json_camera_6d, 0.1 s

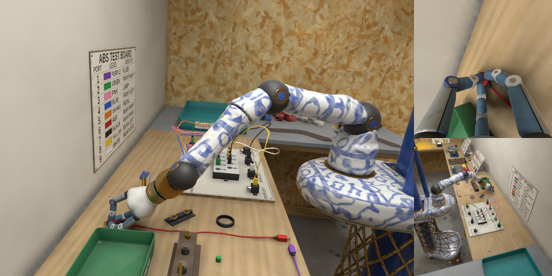R -257 226 842, -79 53 32, 59 79 14, 6, tips 0 -7 143, 12 4 146, -13 4 146. Base. Camera 516, 8 -95 -31
{"arm": {"position": [-0.257, 0.226, 0.842], "rotation": [0.176, -0.303, 0.937, 0.592, 0.793, 0.145], "gripper": 0.006, "thumb": [0.000, -0.007, 0.143], "index": [0.012, 0.004, 0.146], "middle": [-0.013, 0.004, 0.146]}, "base": [0.000, 0.000, 0.000]}

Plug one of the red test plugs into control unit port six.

{"arm": {"position": [-0.255, 0.221, 0.840], "rotation": [0.184, -0.293, 0.938, 0.606, 0.785, 0.127], "gripper": 0.014, "thumb": [0.000, 0.008, 0.134], "index": [-0.017, -0.009, 0.125], "middle": [0.017, -0.008, 0.125]}, "base": [0.000, 0.000, 0.000]}
